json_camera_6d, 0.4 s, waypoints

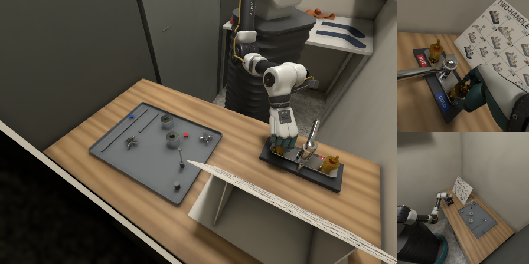R 294 38 625, 16 64 75, 4 76 -65, 27, tips 15 17 124, 15 74 125, 6 44 70, -10 40 63, -22 40 57. Base. Camera 589, -4 -65 -76
{"arm": {"position": [0.294, 0.038, 0.625], "rotation": [0.986, -0.134, -0.099, 0.038, 0.760, -0.648], "gripper": 0.027, "thumb": [0.015, 0.017, 0.124], "index": [0.015, 0.074, 0.125], "middle": [0.006, 0.044, 0.070], "ring": [-0.010, 0.040, 0.063], "little": [-0.022, 0.040, 0.057]}, "base": [0.000, 0.000, 0.000]}

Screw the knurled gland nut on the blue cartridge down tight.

{"arm": {"position": [0.294, 0.039, 0.625], "rotation": [0.986, -0.133, -0.100, 0.038, 0.762, -0.646], "gripper": 0.018, "thumb": [-0.007, 0.024, 0.124], "index": [0.036, 0.067, 0.125], "middle": [0.006, 0.044, 0.070], "ring": [-0.010, 0.040, 0.063], "little": [-0.021, 0.040, 0.057]}, "base": [0.000, 0.000, 0.000]}
